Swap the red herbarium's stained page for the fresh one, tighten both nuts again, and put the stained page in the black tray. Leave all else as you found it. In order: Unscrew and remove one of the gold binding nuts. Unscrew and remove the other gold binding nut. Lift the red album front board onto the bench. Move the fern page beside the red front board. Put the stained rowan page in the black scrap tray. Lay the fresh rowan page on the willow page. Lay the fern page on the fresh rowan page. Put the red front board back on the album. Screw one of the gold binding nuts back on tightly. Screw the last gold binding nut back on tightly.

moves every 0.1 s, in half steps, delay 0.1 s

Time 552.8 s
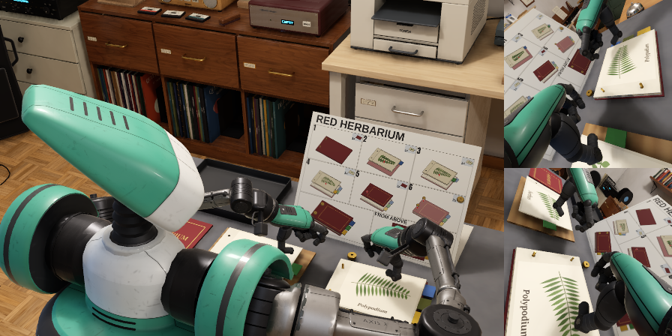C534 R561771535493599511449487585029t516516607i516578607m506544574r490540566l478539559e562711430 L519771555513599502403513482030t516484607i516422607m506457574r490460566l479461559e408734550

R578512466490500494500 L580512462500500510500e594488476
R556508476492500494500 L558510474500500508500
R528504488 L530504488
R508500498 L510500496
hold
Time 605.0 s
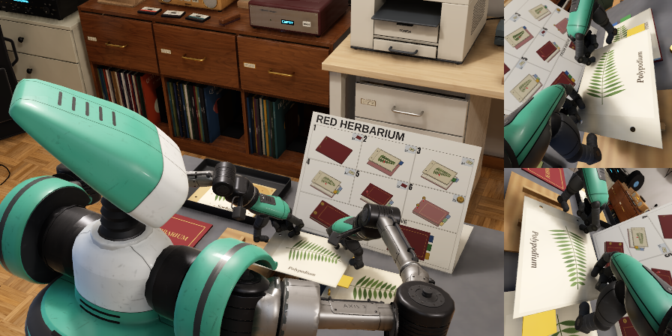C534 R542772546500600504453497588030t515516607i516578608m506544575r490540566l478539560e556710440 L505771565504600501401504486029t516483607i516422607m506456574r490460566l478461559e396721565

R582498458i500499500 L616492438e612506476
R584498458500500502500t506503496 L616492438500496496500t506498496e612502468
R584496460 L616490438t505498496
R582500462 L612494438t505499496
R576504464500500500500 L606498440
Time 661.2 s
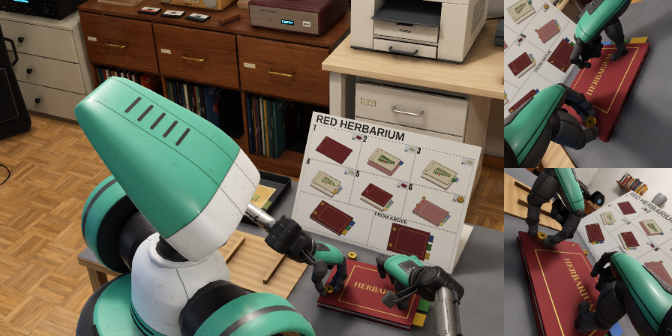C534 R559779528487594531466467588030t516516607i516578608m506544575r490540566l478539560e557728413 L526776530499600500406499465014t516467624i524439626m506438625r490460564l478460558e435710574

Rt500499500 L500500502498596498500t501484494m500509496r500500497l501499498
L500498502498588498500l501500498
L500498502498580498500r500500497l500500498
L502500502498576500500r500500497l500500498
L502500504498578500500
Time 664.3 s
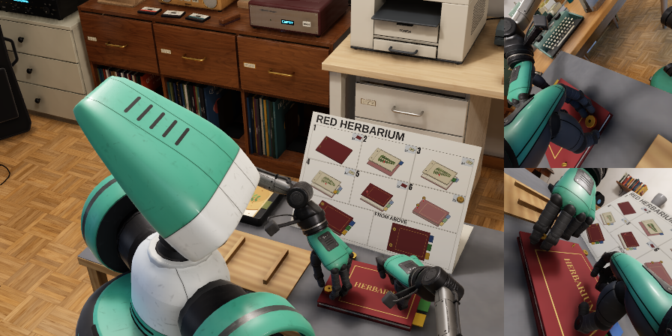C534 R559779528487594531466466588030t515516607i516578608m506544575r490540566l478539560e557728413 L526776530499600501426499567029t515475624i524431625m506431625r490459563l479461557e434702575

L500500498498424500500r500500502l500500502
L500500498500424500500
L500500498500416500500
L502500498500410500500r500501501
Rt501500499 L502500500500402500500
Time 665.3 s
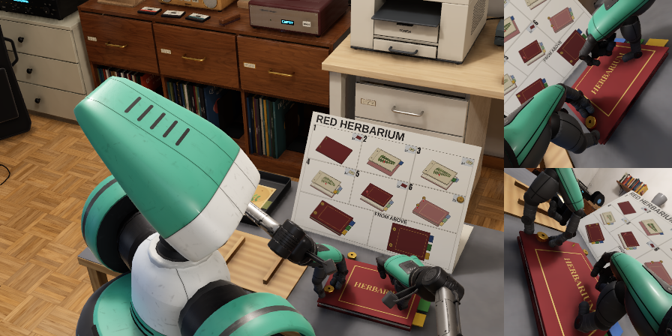C534 R559779528487594531466467588029t516517607i516578608m506544575r490540566l478539560e557728413 L527775530501600499441500419030t515476624i523431625m507431625r490460566l479461559e452715570

Rt501498500
hold
hold
L500500500
Lt500498500i500502500m500503500
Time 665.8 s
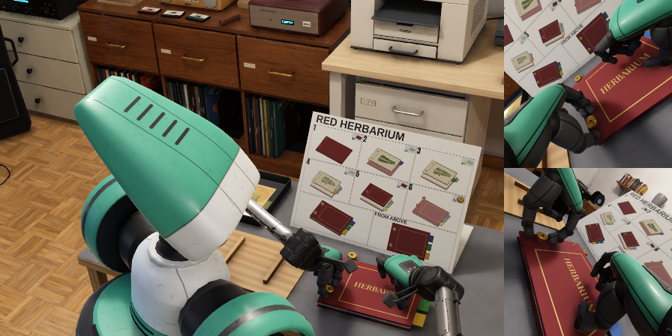C534 R559779528487594531466466588030t516516607i516578608m506544575r490540566l478539560e557728413 L526775530500600500452501412030t515476624i523431625m507431625r490460566l479461559e455716569

L500500500498504500500t500492500i500508500m500508500
L500500502498508500500t500498500i500501500m500501500
L500500502500510500500t501492498i500504499m499503499r500500499l500500499
L502500500500510500500t500498500i500504500m500504500r500500501l500501500
L500500500500510500500t500497500i500504500m500504500r500500501
L500500502500516500500t500503501i500504501m500504501
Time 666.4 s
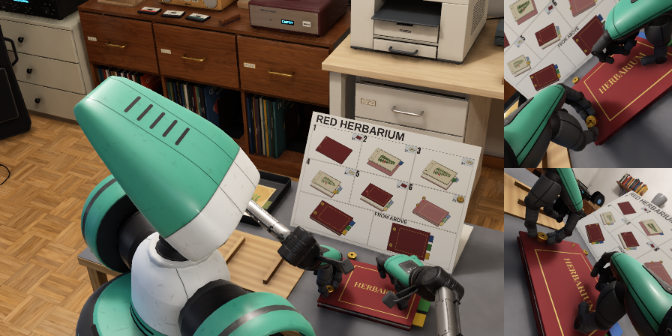C534 R559779528487594531466466588030t516516607i516578608m506544575r490540566l478539560e557728413 L526775530500600500446500416017t515469624i524437625m506437625r490460566l478461559e452715569

L500502500500552500500t500496499i500501499m500501499
Rt500499500 L500502500500590502500t501489497i499505498m500504498r500500497l501499498e424464524
L498500500500610500500t502481494i499508497m500507496
L498498500498612500500i499509497m499508496r500500497l501499497
L498498500498606498500t501483494i498510497m499509496r500500497e438458508
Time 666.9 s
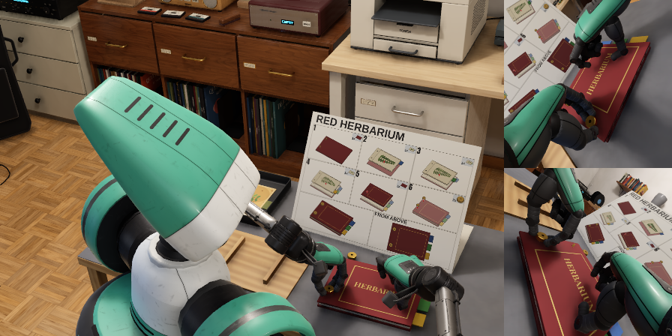C534 R559779528487594531466467588030t516516607i516578608m506544575r490540566l478539560e557728413 L526776530499600501406499465014t516467624i524438625m506438625r490460564l479461558e436708574

L500498500498596498500r500500497l500500498
L500498500498588498500i498511497r500500497l500500498
L500498502498580500500r500500497l500500498
L502498502498576500500
L502498502498576500500i498511496r500499497l500499498
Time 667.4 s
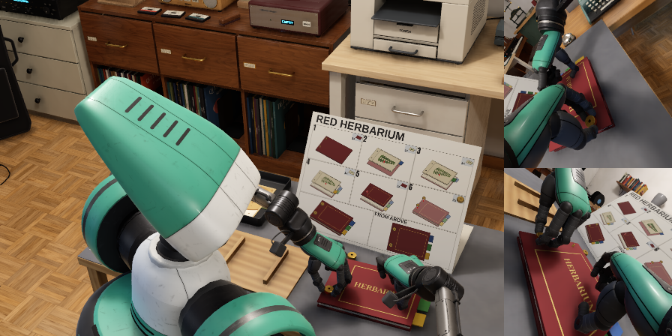C534 R559779528487594531466466588030t516516607i516578608m506544575r490540566l478539560e557728413 L526776530499600501410499543013t516467623i524438626m505439625r490460560l479460554e433701575

L502500502500580500500
Rt501499500 L502498502500584500500
L502498502498592500500t500484495r499499499l500499498
L502498502498604500500
L502498500500612500500e594516480
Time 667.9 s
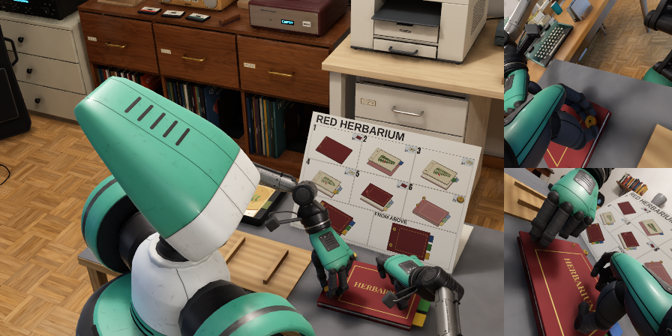C534 R559779528487594531466466588030t516516607i516578608m506544575r490540566l478539560e557728413 L526776530500600500463500593013t515467624i524439625m505439624r490459557l478459552e445705573

L502500500500616502500m500509497r500499499
L502498500500616502500e604502466
L500498500502616502500
L500498500502588502500
L500498500502544502500
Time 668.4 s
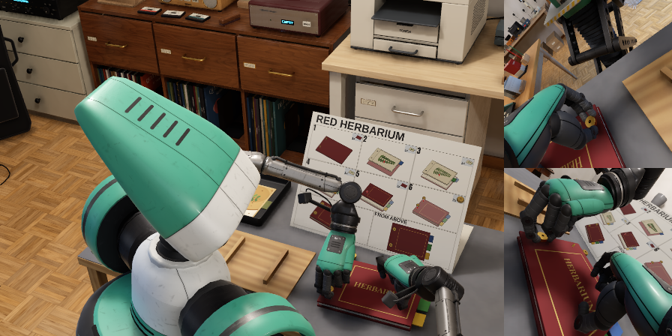C534 R559779528487594531466466588030t516516607i516578608m506544575r490540566l478539560e558728413 L526776530501600500559500581013t515468624i524439625m505440625r490458556l478458551e467707565

hold
L500498502
Rt500499500 Li499508497m500507497r500499500
Lt501492498i499504499m500504499
L500500502500494500500t500501500i499500500m500501500r500501500
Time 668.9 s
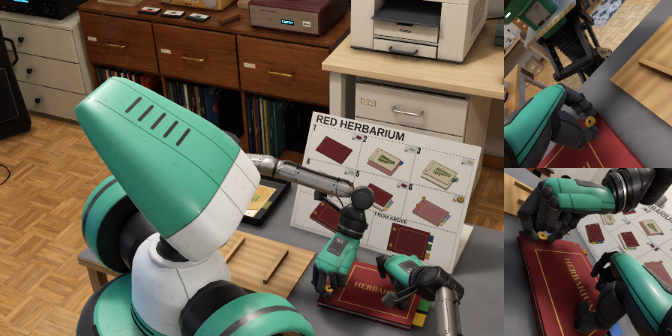C534 R559779528487594531466466588029t516516607i516578608m506544575r490540566l478539560e557728413 L526776530500600500567500575014t515468624i524439625m505439625r490457556l478458551e469707565

L500500500500464500500i500499500m500499500r500501500e478496512
L500500500500422500500t500502500i500499500m500499500
L500500502500394500500t500502500i500498500m500498500e414496536
L498500502498384500500t500503500i500497500m500497500
L500500500498382500500t501505500i500493500m500493499r500502502l500501501e398488530
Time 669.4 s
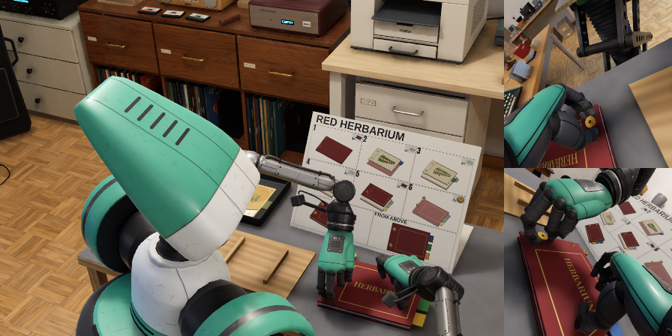C534 R559779528487594531466466588030t516516607i516578608m506544575r490540566l478539560e557728413 L526776530500600501507499600020t514471624i524436625m505436626r490458556l478458551e454706571

L500500500498380498500i500495500m501493499r500501506l501502505
L500498500498390498500m501495500r500501506l500501504
L498498498498404498500t500501500m501499500l500500505
L500500498500414498500r500500502l500501504e454476504
L500500496500420498500m500501500r500500502l501501504
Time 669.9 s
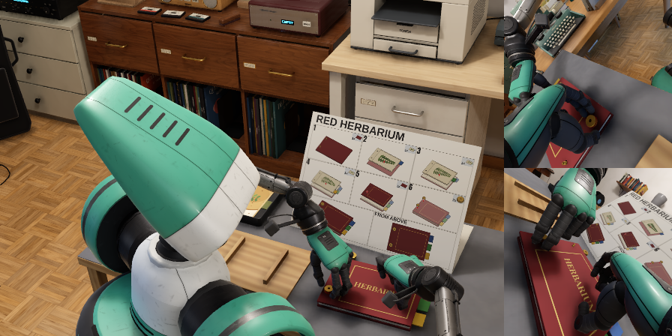C534 R559779528487594531466466588030t516516607i516578608m506544575r490540566l478539560e557728413 L526776531499600501425499566030t515475624i524431625m507430625r490460563l478460557e435702575

L500498496498424500500r500500502
L498500496498426500500r500500502
L500500498500420500500r500500502
L500502498500412500500
L502500500500406500500
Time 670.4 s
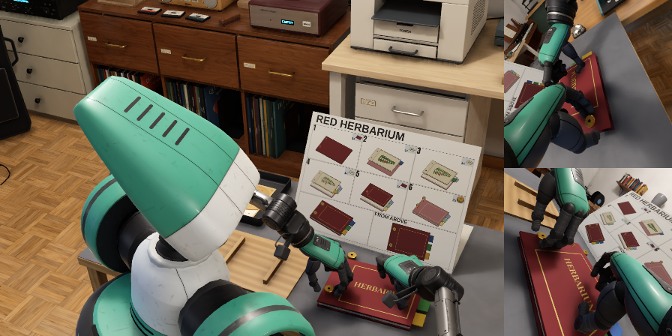C534 R559779528487594531466466588030t516516607i516578608m506544575r490540566l478539560e557728413 L526776530499600500400499501030t515476624i524431625m506431625r490460566l479461559e432704575

L504500500502396500500
L504500500502386500500e588540486
L502500500502382500500
L502500500502392502500
L500502498502432502500
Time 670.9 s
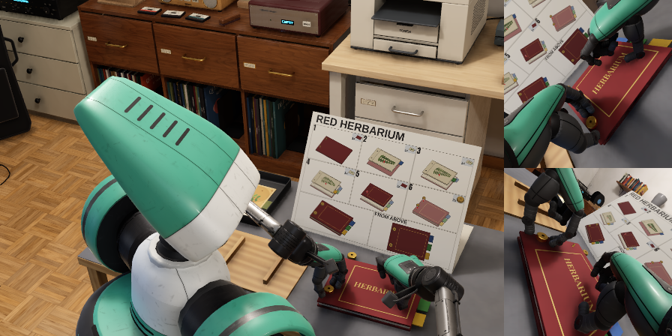C534 R559779528487594531466466588030t516516607i516578608m506544575r490540566l478539560e557728413 L526775530501600499442500419030t515476624i524431625m506431625r490460566l479461559e451714570

Rt501498500
hold
L500500500
Lt500497500i500503500m500503500
L500500500500504502500t500491500i500505500m500509500e500492502
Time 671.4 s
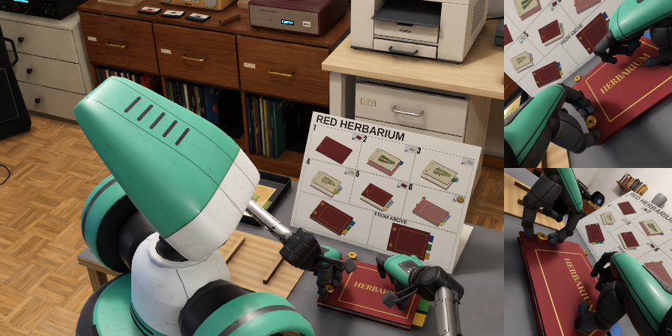C534 R559779528487594531466466588030t516516607i516578608m506544575r490540566l478539560e557728413 L526776530501600500451500413029t515475624i524432625m506431625r490460566l479461559e455716569

L500500502500508502500t500495500m500505500e496490504
L500500502500510500500t500496500i500505500m500505500e492492504
Rt500499500 L500500500500510500500t500501500i500505500m500504500
L500500502500510500500t500499500i500501500m500501500
L500500500500518500500t501491497i499503498m500503498r500500499l500500499
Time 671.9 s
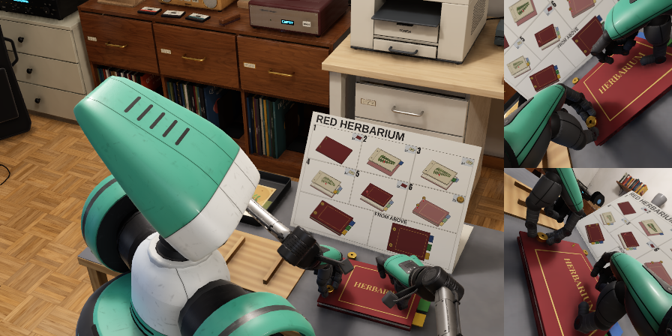C534 R559779528487594531466466588030t516516607i516578608m506544575r490540566l478539560e557728413 L526775530500600500444500417017t515471625i524438626m506438626r490460566l479461559e453714570

L500502500500554500500t501484495i499506498m499506497r500500497l500500497
L500500500498592500500t501481494i499508497m499508496l501500497
L498498502498612500500t501483494r500500497e404458522
L498500500498612500500t501483494i498509497m500509496r500500497l501499498
L500500500498602498500i498510497m500509497l500500498e446460506
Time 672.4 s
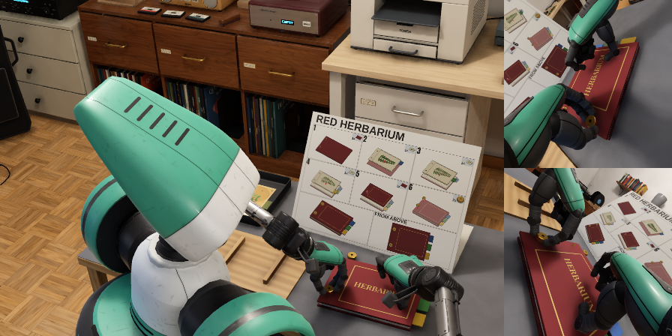C534 R559779528487594531466466588030t516516607i516578608m506544575r490540566l478539560e558728412 L526776530499600500403499476013t516466623i524438625m506439624r490460562l479461556e436707574

L500498500498592498500t500484495r500500497l500500498
L500498500498586498500r500500497l500500498
L500500502498580500500
L502500502498574500500r500499498l500499498
L502500502500574500500
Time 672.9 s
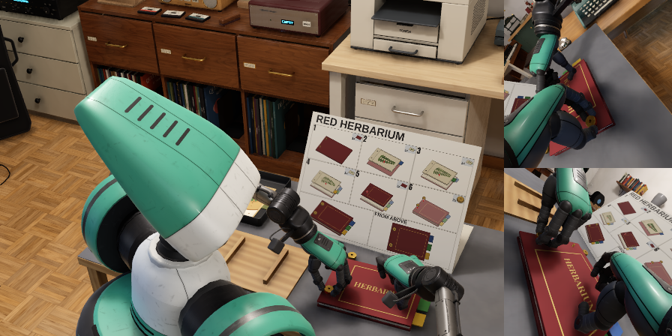C534 R559779528487594531466466588030t516516607i516578608m506544575r490540566l478539560e557728413 L526776530499600500413499549013t515467624i524438625m506439625r490460558l479460553e433700575

L502500502500578500500
L502500502500584500500m500509496r499499499l500499499
L500500502498594500500
L500500502498606500500
L500500502500614502500r500499499l500499499e594514480
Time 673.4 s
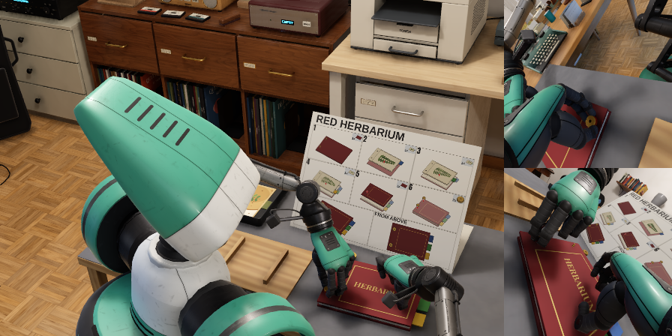C534 R559779528487594531466466588030t516516607i516578608m506544575r490540566l478539560e557728413 L526776530501600500473500596013t515467624i524438625m506439625r490458557l478459551e445705573

L502500502500616502500
L502500502502616502500e602502466
L500500500502614500500
L500500500502586500500
L500500502500542502500
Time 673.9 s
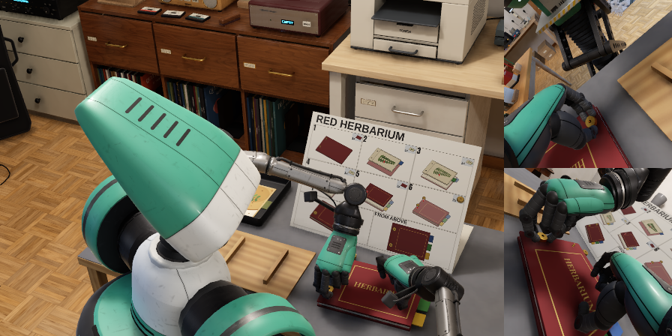C534 R559779528487594531467466588029t516516607i516578608m506544575r490540566l478539560e558728413 L527776530501600500563500578013t515467624i523439625m506439625r490458556l478458551e468706565

Rt501498500 L500500502500512502500
Rt501498499
Lt501484494i499508497r500499500
Rt500498499 L500500500500496500500t500492498i499504499m500504499
L500500500500492500500t500501500i500499500m500500501r500501500
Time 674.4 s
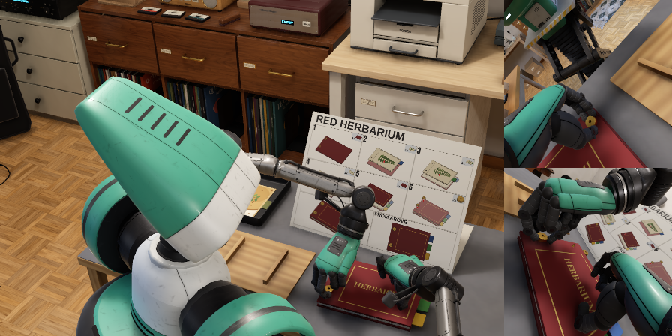C534 R559779528487594531466466588029t516516607i516578608m506544575r490540566l478539560e558728413 L527776530500600500567500574014t514468624i524439625m506439625r490457556l478458551e469706564

L500500502500464500500m500499500r500501500e474494514
L500500502502422500500t500501500i500498500m500498500
L500500502500392500500t500501500i500498500m500498499e412494538
L498500500498382498500t500503500i500497500m500498499
L500500500498380498500t501506500i500494500m500494499r500502502l500501501
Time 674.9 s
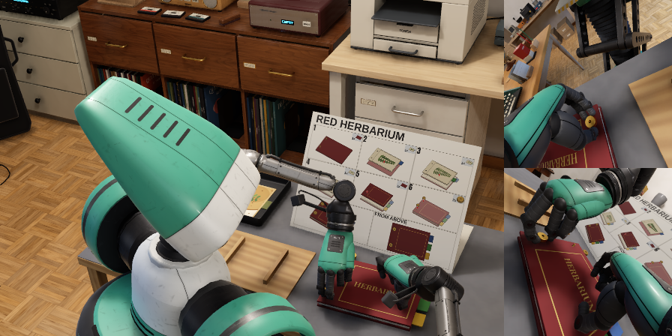C534 R559779528487594531466467588030t516516607i516578608m506544575r490540566l478539560e557728413 L526776530500600501507499600020t514470624i524435625m506436625r490458556l478458551e454705571

L500500500500380500500t501506500i500496500m500495500r500501506l501502505e400482522
L500498500498390500500t501505500i500497500r500501506l500502504
L500498498498406498500t500502500l501502506
L500500498498418498500r500500502
L500500496500422498500t500499500r500500502l501501504
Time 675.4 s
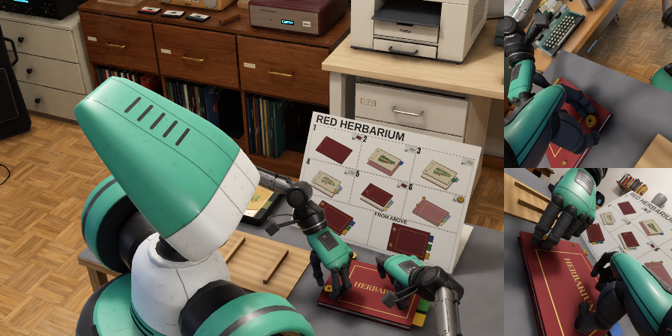C534 R559779528487594531466466588030t516516607i516578608m506544575r490540566l478539560e557728413 L526776531499600500426499567031t515476624i524431625m506431625r490460563l479461557e435701575

L500498496500424498500t500499500r500500502
L500498496500424498500r500500502
Rt501497500 L500500498500420500500r500500502
L502500500500414500500
L504500500500406500500
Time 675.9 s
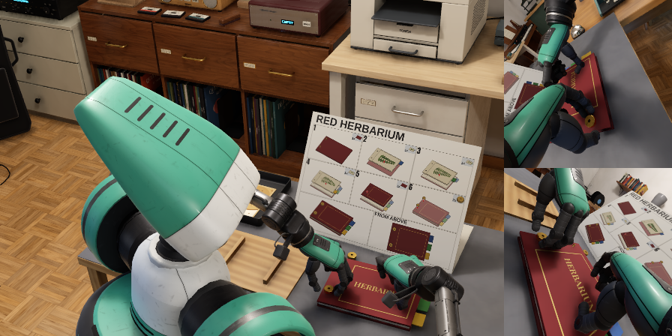C534 R559779528487594531466466588030t516516607i516578608m506544575r490540566l478539560e557728413 L526776530499600500400499503030t515476624i524431625m506431625r490460566l479461560e432703575

L504500500500396500500e558532494
L504500500502388500500
L504500500502382500500e604538478
L502500500502388502500
L500500498502428502500
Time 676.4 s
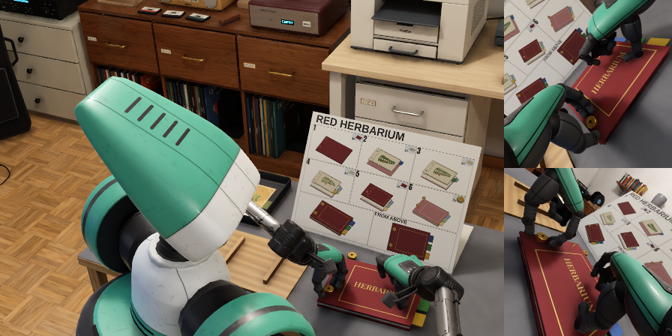C534 R559779528487594531466466588030t516516607i516578608m506544575r490540566l478539560e557728413 L527775530501600499441500419030t515476624i524431625m506431625r490460566l479461560e451712571

Rt501498500
Rt500498499 L498500500502494502500
hold
L502500500
Lt500498500i500502500m501502500
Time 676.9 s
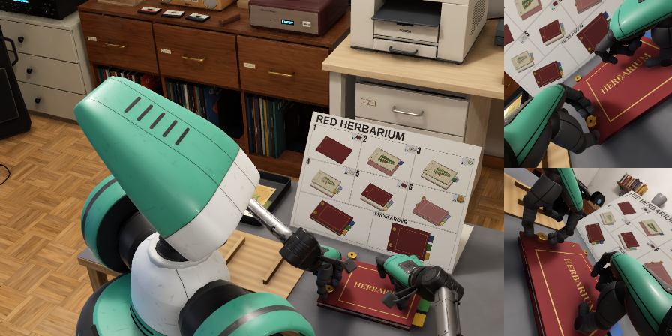C534 R559779528487594531466466588030t516516607i516578608m506544575r490540566l478539560e557728413 L526775530500600500452500412030t515476624i524431625m506431625r490460566l479461560e455714569

L502500502500504502500t500492500i500507500m501508500
L500500504500508500500t500499500i500501500m500501500
L500502502500510500500t501492498i500503499m500503499r500500499l500499499
L500500500500510500500t500497500i500503500m500503500r499500500l500499500
L502500500500510500500
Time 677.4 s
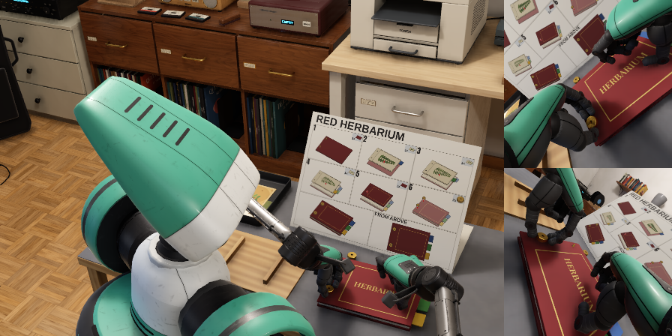C534 R559779528487594531466466588030t516516607i516578608m506544575r490540566l478539560e557728413 L526776530500600500446500416019t515469624i524436625m507436625r490460565l479461559e454714570

L502500502500516500500t500504501m500504501r500500501l500500501
L500500502498552500500t500499500i500499500m499500500e456476514
L500500500498590500500t501490497i499503499m499503498r500500499l500500499
L498500500498610500500t501483495i499506498m500506497r500500497l501500497
L498500500500614500500t501480493i499509497m500508496e414462514
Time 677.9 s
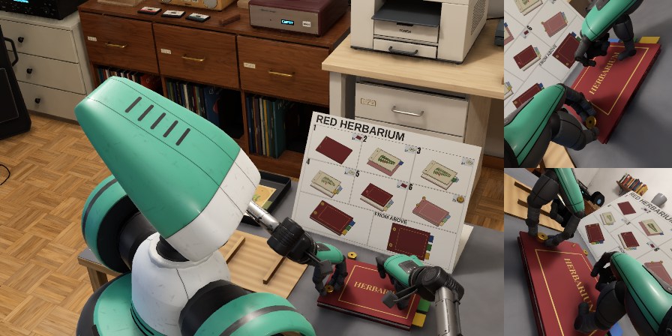C534 R559779528487594531466466588030t516516607i516578608m506544575r490540566l478539560e557728413 L526776530499600500410499456015t516468624i523438625m506439625r490460565l479461559e440708574

L500498500500604498500t501482494r500500497l501500497
L500498500498594498500i498510497m500509496r500500497e466460504
L500498502498584498500i498509497l500500498
L502498504498578498500r500500497l500500498
L502498504498574500500l500500498
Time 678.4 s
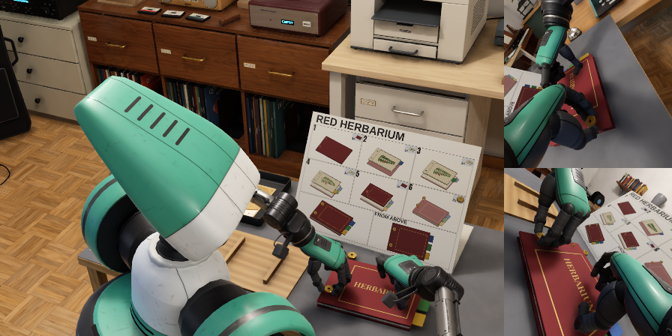C534 R559779528487594531466466588030t516516607i516578608m506544575r490540566l478539560e557728413 L526776530499600501406499535014t516467624i524438625m507439624r490460561l479461555e433699575

Rt501499500 L502498504498572500500
L502500502500576500500r500499497l500499498
L502500502500580500500e534536496
L502498502498588500500
L502498502498600500500t500484495m499509497r500499499l500499499
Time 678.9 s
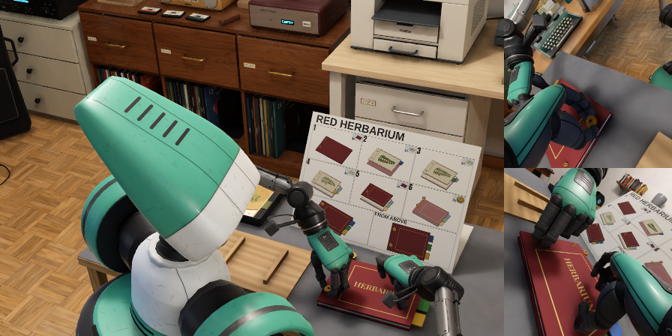C534 R559779528487594531466466588029t516516607i516578608m506544575r490540566l478539560e557728413 L526776531500600501450499587014t516467624i524438625m507439625r490459557l478460552e440704574

L502498500498610500500
L502500500500616502500e600510476
L502500500500616502500r499499499l500499499
L502498500500616502500e600498462
L502498500500600502500
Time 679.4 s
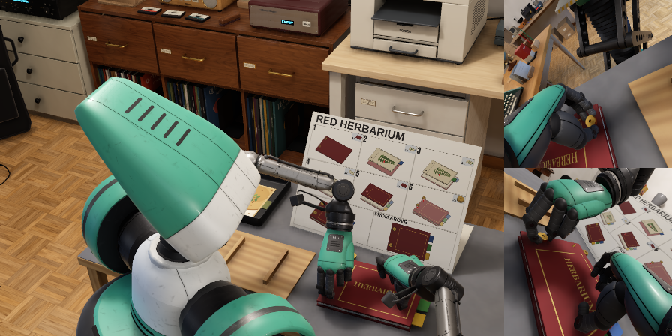C534 R559779528487594531466467588029t516516607i516578608m506544575r490540566l478539560e558728413 L527776531501600500546500589014t516467624i524438625m506439625r490458556l478458551e463707568

Rt500498499 L500498500502558502500
L500498500502520502500
hold
hold
L500500500500496500500t500490497i499505499m500505498
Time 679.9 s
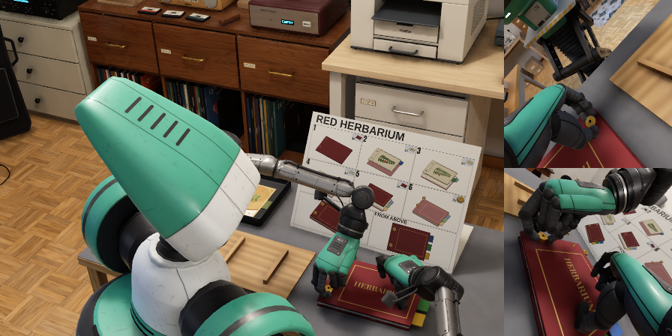C534 R559779528487594531466467588029t516516607i516578608m506544575r490540566l478539560e557728413 L527776531500600500567500575014t516467624i524438625m506439625r489458556l478458551e469707565

L500500500500486500500t500498500i500501500m500501500
L500500500500448500500t500501500i500499500m500499500
L500500502500410500500t500501500i500499500m500499500e430498532
L498500502498388500500t501502500i500498500m500498500
L500500502498382500500t501502500i500497500m500498500e398490534
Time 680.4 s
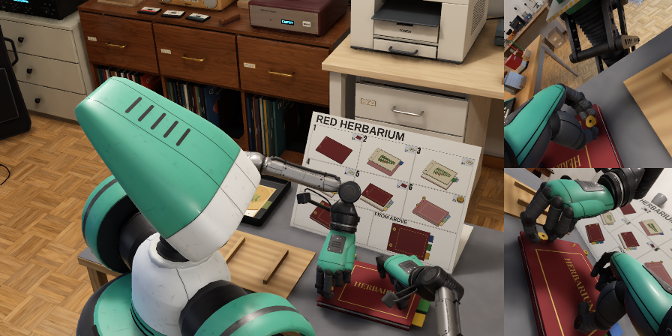C534 R559779528487594531466467588029t516516607i516578608m506544575r490540566l478539560e557728413 L527776531500600501519499598018t515470624i524436625m506436626r489458556l478458551e457707570

L500500500498380500500t500505500i500494500m500494500r500501502l501501502
L500500500500384498500t499505500i500496500m500493500r500501504l500501502
Rt500497500 L500500498500396498500l501502505e420478512
L500500498498410498500m500498500r500501506l500501503
L500500498498418498500t500501500l501502505
